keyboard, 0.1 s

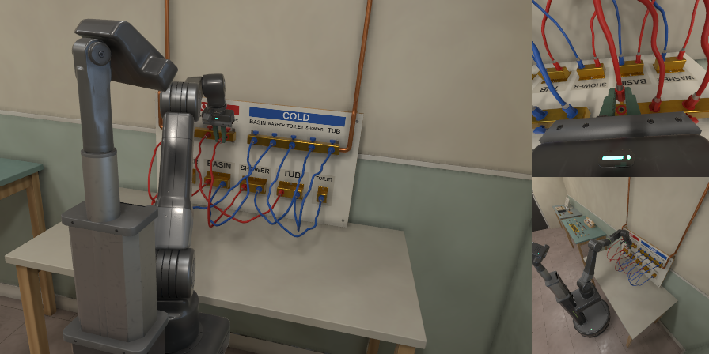R -148 392 1496, 8 93 35, -97 0 22, 16. Base. Camera 1531, 2 34 94, 100 -6 0

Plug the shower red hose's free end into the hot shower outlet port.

> w2 x16
